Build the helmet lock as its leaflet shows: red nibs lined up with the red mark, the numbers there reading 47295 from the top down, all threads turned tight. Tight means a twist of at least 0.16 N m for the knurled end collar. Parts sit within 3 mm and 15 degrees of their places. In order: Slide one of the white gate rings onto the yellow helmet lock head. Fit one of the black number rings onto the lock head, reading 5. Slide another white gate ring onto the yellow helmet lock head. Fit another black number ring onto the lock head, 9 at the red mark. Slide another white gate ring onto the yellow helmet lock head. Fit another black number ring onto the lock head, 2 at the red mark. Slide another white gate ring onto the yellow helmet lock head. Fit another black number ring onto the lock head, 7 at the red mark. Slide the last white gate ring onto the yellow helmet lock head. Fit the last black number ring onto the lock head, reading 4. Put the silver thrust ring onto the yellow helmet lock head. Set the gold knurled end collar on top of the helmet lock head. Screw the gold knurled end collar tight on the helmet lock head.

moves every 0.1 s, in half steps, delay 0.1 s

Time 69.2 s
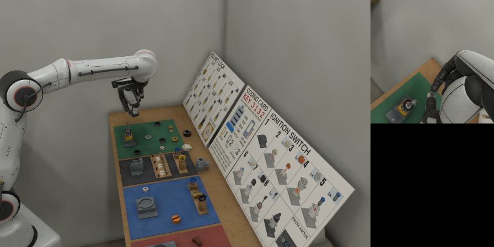C528 R442663576500600504445496583003t524548654i525583656m509562597r486558587l469557578e382598488

R496520489497484503500t501502500i501498499m500500499r500501499
R499514496497490503500
R499504498
hold
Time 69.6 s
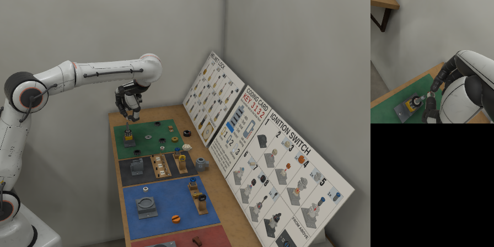C528 R442667574498600503436496576003t525548654i526583656m509562597r486559586l469557578e385599490

hold
R496504493500504500500
R492512488499506498500
R492514490499504498500
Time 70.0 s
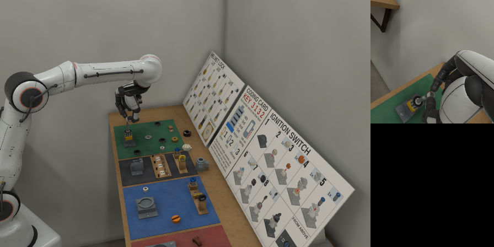C528 R441668573498600503437497578003t525549654i526583656m509562596r486559586l469557578e383598489

R494514496500502500500
R499516496
R499516496
R499520498
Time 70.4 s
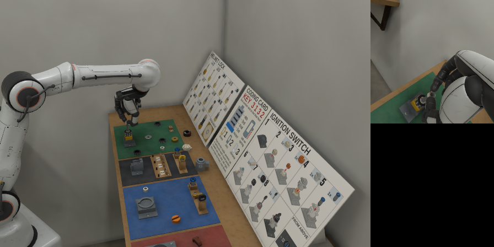C528 R440672572498600502438497579003t525549654i526583656m509562596r486559586l469557578e383598488

R499526498
R497528499
R499524498
R499518498
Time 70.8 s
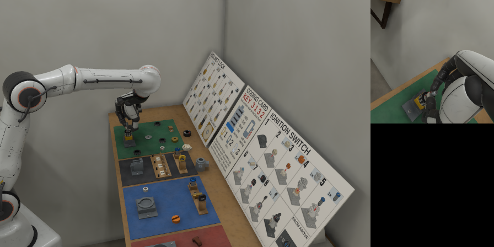C528 R440678572498600502438497579003t525548654i526583656m509562596r486559586l469557578e383598489

R499512498
R499506498
hold
hold
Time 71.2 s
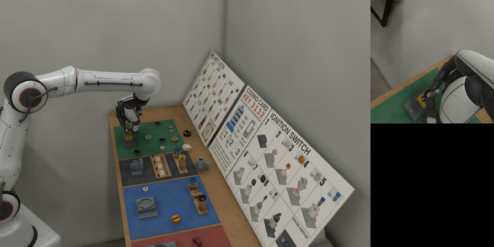C528 R441680572498600502438497579003t525549654i526583656m509562596r486559586l469557578e384598489

R497498499500502500500t500501500
Ri500499500
R499496498t500499500i500501500
R499494496i500502500
R499494496t500498500i500502500
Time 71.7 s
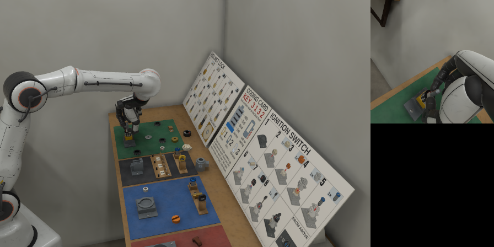C528 R441680572498600502439497579004t525548655i526584656m509562596r486559586l469557578e383598489

R499492498t500497500i500502500
R499482498502508499500t500494500i499506500m500500501r500500501l500500501
R499470498502516499500t499490501i498510500m500500505r500500503l500500502
R499452498500526500500t499492500m500500507r500498504l500500502
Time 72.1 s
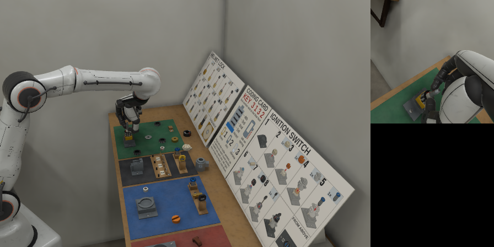C528 R440677572498600503442496582012t525543655i525590656m509562597r486559587l469557579e381597487

R505448496500532500500i499505500m500500506r500498504l501500502
R526464496500536500500r500500503l501500502
R547488495500538500500m500500502r500500503l500500502
R558508496501538497500l500500502
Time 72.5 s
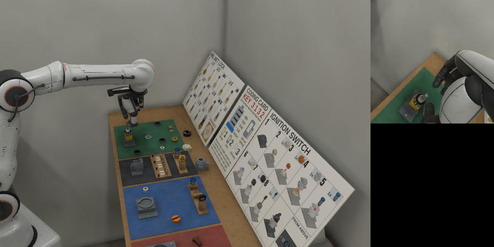C528 R445669572498600503465497593022t523536655i524597657m509562604r486557592l469557582e378595484

R559516495501536497500
R559518495501536497500r500500501l501499501
R561520494501538497500l501499501
R559520493501538497500
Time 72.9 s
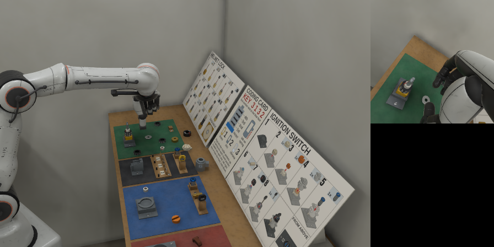C528 R458672571498600503492497600022t524536655i524597657m509562605r486557594l469556584e380595483

R559522493501538496500
R555526494501538496500
R553532495501538496500
R543540496501536496500
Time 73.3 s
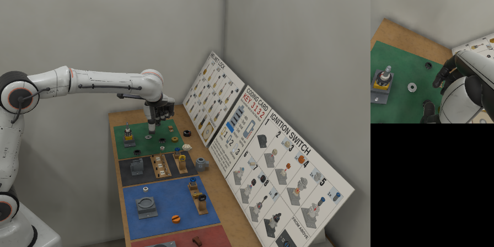C528 R471678570499600503521497598022t524536655i524597657m509562605r486557594l470556584e381596484

R530542496501532496500
R516538497501524496500
R504528499501516497500
R497514499499508498500
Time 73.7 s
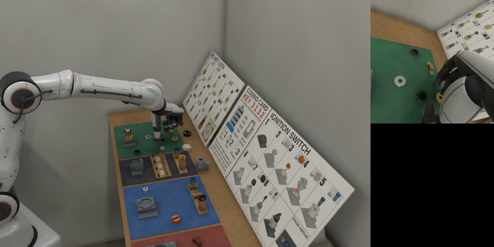C528 R477686570501600504542496591022t524536655i524597657m509562605r486557594l470556584e381596484

R497504499
hold
hold
R495510504
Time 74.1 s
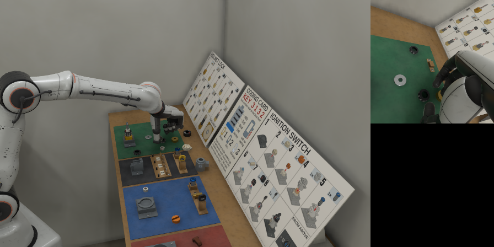C528 R477688570501600503544497590022t524536655i524597657m509562605r486557594l470556584e381596484

R490520509
R490522508
R494516502
R497514499
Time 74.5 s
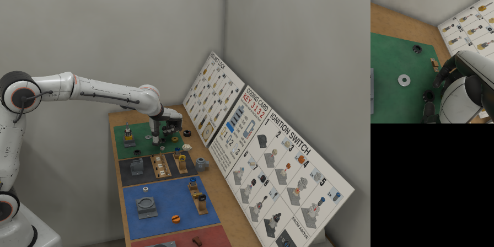C528 R476692572501600503544497590022t524536655i524597657m509562605r486557594l470556584e382597485

R497512499
R500506500
R500500500
hold
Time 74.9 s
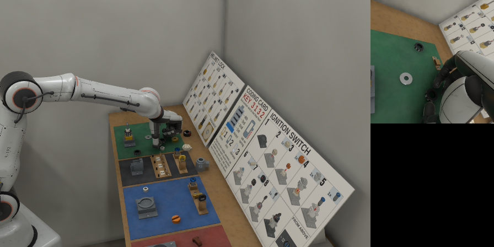C528 R476694572501600503544497590021t524536654i524597656m509562605r486557594l470556584e382597486

R497500499
Rt501503500i500497500
Rt501505500i500495500
hold
Ri500495500
Ri501495500
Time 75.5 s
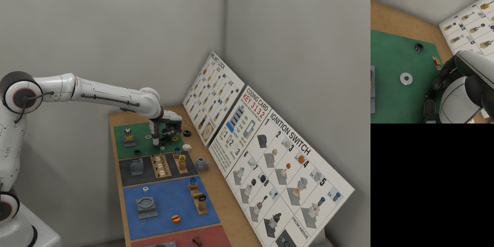C528 R475694572501600503544497590014t524541654i524591656m509562605r486557594l470556584e382597486

Rt500502500i501495500
Rt500503500i501495500
Rt500500499i500499500r500500499
R499498498t500500499i500499499m500500496r500501496l500500498
R499492498t500503499i500498499m500499495r500500496l501500496
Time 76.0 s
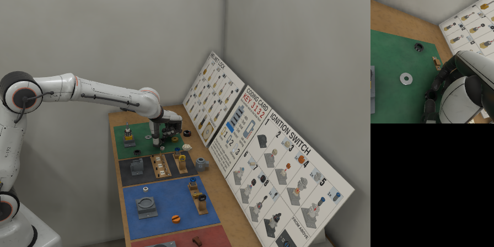C528 R475694572501600503544497590012t524541654i525588656m509562605r486557593l470556584e382597486

R499482498m500500495r500500496
R499466498499494498500m500500496r500501496l500501497
R497454499500486500500i500497499m500501497
R489438499500478500500l500501498
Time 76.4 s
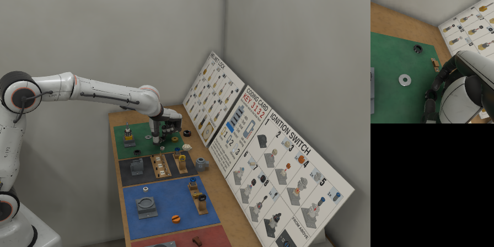C528 R475689572502600503541497591011t524542654i525588656m509562598r486558588l470557579e381596485

R477424501500470500500
R456424500500466500500
R435436500501464502500
R417452502501462502500
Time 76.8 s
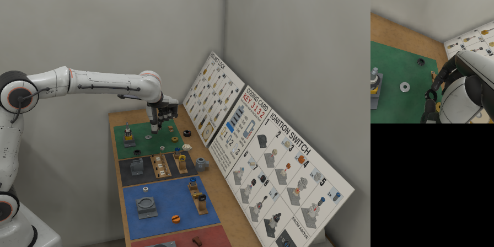C528 R468674572502600504519496598011t524542654i525587656m509562597r486558587l469557578e378595482

R410464500499462503500
R413472499499466504500
R422476500499470504500
R439490501499476503500
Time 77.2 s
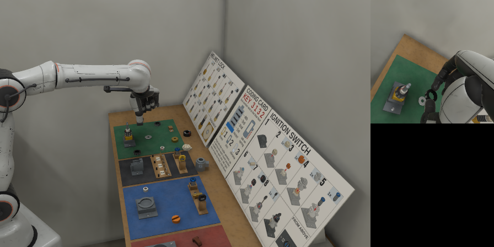C528 R450667572502600504493496600011t524542654i525587656m509562597r486558587l469557578e371592479

R458502501499482503500
R481504500
R493502498
hold
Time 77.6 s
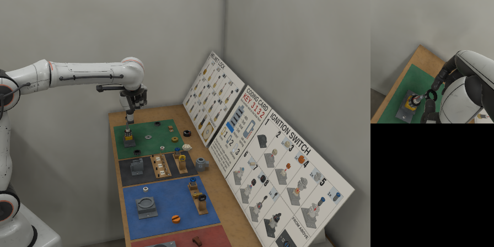C528 R443666573501600504482497598011t524542654i525587656m509562597r486558587l469557578e370592479

hold
R493504498496496501500
R487510498492494503500
R487518500492494503500
